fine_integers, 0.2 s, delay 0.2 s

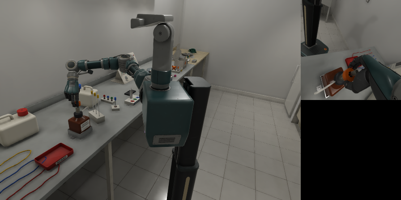R 477 -388 216, 0 -1 -100, -8 100 -1, 34, tips 16 21 124, 24 71 125, 6 70 124, -10 43 56, -22 42 51. Base. Camera 179 655 745, -12 -89 -43, -99 11 5
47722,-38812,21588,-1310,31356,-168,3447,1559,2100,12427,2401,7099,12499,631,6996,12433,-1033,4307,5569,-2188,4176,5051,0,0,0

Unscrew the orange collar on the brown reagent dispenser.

47472,-38628,21504,-14482,27938,-121,1983,1591,3861,12031,2335,6473,12371,631,6567,12328,-1055,4279,5583,-2148,4173,5048,-16,1,2
